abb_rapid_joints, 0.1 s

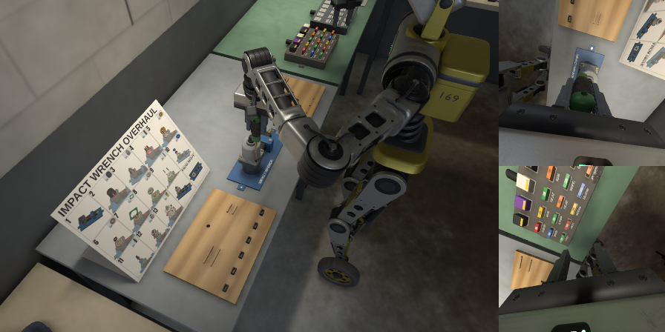R joints 103 93 -100 115 -90 93 -107, 329 -430 190, 0 0 -100, -77 -64 0, 46. L joints 99 71 -87 114 -83 100 -44, 384 318 243, -1 2 -100, 100 4 -1, 32. Torso joints 482. Base. Camera 126 927 911, 26 -56 -79, -91 -42 0
T_ROB_R: MoveAbsJ [103.0,93.0,-99.9,115.3,-89.5,93.0,-107.3], vmax, fine, tool0;
T_ROB_R: g_MoveTo 45.7;
T_ROB_L: MoveAbsJ [98.9,70.6,-87.4,113.6,-83.1,99.8,-44.3], vmax, fine, tool0;
T_ROB_L: g_MoveTo 31.6;
Set_torso [481.6];
Set_base [0.0,0.0,0.0];

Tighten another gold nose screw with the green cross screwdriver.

T_ROB_R: MoveAbsJ [103.2,92.9,-99.8,115.2,-89.4,93.3,-107.3], vmax, fine, tool0;
T_ROB_L: MoveAbsJ [100.7,70.8,-89.4,114.0,-83.1,99.0,-73.7], vmax, fine, tool0;
T_ROB_L: g_MoveTo 0.0;
Set_torso [480.3];
Set_base [0.0,-0.1,0.0];
